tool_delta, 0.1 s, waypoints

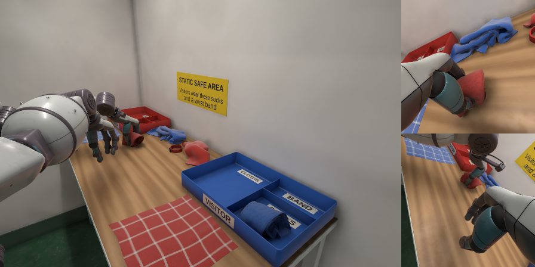R -367 376 756, 0 100 1, 17 -1 99, 42, tips 21 26 153, 30 89 155, 6 89 155. L -357 453 1058, 0 100 0, -44 0 -90, 14, tips 21 -39 154, 30 -75 155, 6 -73 155. Base. Camera 477, 0 36 93, 100 -1 0

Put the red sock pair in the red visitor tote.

R500500499500500500501t500500500i500501500m500498499 L500500480500500500486t502483495i500513496m500506498 B500500500
